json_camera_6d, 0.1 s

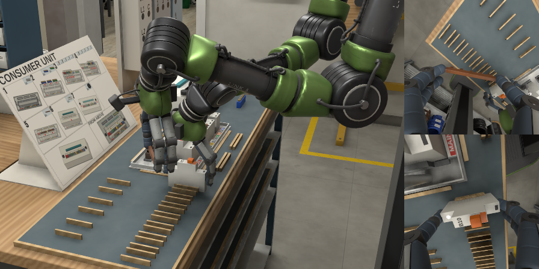R -34 86 1187, 0 91 41, 91 17 -38, 89, tips 0 -52 146, 12 47 148, -12 61 147. L -90 34 991, -2 91 42, -37 -39 84, 86, tips 0 49 146, 12 -50 146, -12 -56 147. Base. Camera 1509, 1 -91 -41
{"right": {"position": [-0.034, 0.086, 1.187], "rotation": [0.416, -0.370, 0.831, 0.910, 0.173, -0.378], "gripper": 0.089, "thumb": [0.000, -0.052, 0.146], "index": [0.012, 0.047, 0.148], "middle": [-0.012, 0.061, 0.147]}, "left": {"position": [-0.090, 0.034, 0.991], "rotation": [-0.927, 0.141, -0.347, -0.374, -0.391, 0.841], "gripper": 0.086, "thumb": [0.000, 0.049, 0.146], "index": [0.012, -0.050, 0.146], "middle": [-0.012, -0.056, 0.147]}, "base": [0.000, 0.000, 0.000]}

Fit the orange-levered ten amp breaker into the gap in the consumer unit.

{"right": {"position": [-0.034, 0.081, 1.185], "rotation": [0.416, -0.370, 0.831, 0.909, 0.173, -0.378], "gripper": 0.075, "thumb": [0.000, -0.022, 0.144], "index": [0.012, 0.009, 0.140], "middle": [-0.012, 0.060, 0.147]}, "left": {"position": [-0.090, 0.034, 0.991], "rotation": [-0.927, 0.141, -0.347, -0.374, -0.391, 0.841], "gripper": 0.071, "thumb": [0.000, 0.040, 0.146], "index": [0.012, -0.039, 0.145], "middle": [-0.012, -0.056, 0.147]}, "base": [0.000, 0.000, 0.000]}
